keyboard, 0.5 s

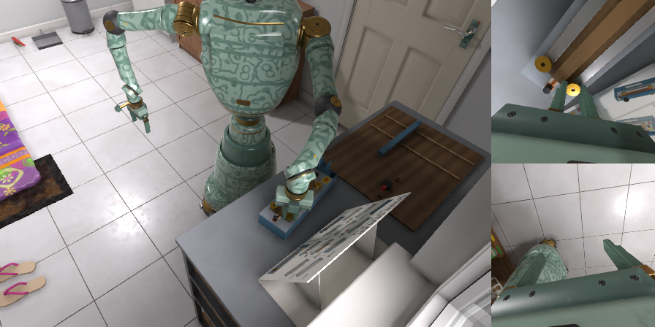R -487 1116 1281, 0 100 0, -71 0 70, 110. L 175 921 624, -1 100 1, 99 1 -16, 23. Base. Camera 1798, 2 73 68, 100 -3 0

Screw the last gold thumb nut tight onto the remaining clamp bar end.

L> w1 e19 x23
